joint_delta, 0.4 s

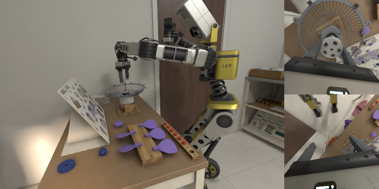R joints 119 5 -75 98 -58 102 -80, 275 48 343, 0 0 -100, 0 100 0, 110. L joints 103 37 -94 75 99 -97 37, 530 226 216, 0 0 -100, 1 100 0, 65. Torso joints 378. Base. Camera 54 1016 371, 39 -88 -28, -92 -39 -6

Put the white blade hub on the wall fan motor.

L490506499511494510509490 B500500500
